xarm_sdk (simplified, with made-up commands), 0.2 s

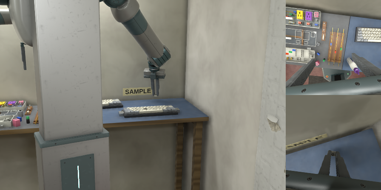R 567 -724 853, 21 -18 -96, -65 -76 0, 15. L 569 -18 1073, 0 0 -100, 0 -100 0, 128. Base. Camera -1197 267 1334, 87 -44 -24, -45 -89 0
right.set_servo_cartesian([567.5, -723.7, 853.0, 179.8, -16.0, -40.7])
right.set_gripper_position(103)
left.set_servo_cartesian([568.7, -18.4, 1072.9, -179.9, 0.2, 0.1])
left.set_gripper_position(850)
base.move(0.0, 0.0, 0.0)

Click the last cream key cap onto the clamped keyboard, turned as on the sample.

right.set_servo_cartesian([525.4, -686.5, 872.3, 179.8, -15.9, -53.2])
right.set_gripper_position(63)
left.set_servo_cartesian([568.3, -18.1, 1073.2, -180.0, 0.1, 0.1])
